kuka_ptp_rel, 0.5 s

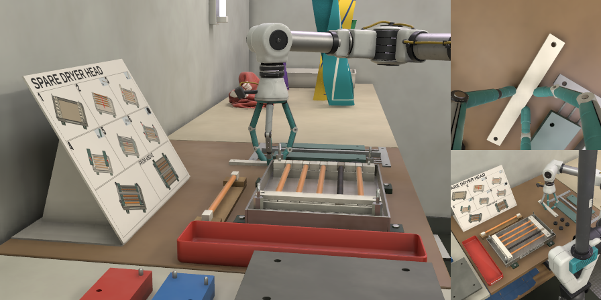R joints 96 54 -85 88 -91 93 -58, 588 -268 -11, -1 1 -100, 4 -100 -1, 30, tips 0 -24 199, 17 10 199, -18 10 199. Torso joints 252. Camera 368 1149 325, 22 -95 -21, -97 -23 0

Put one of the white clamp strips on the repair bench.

PTP_REL {A1 -0.02, A2 0.03, A3 0.00, A4 -0.04, A5 0.00, A6 -0.02, A7 -0.08}
GRIP(38.4)
SET_thumb({thumb_x 0.0, thumb_y -9.1, thumb_z 0.4})
SET_index({index_x 5.2, index_y 6.7, index_z 0.8})
SET_middle({middle_x -5.2, middle_y 6.7, middle_z 0.8})
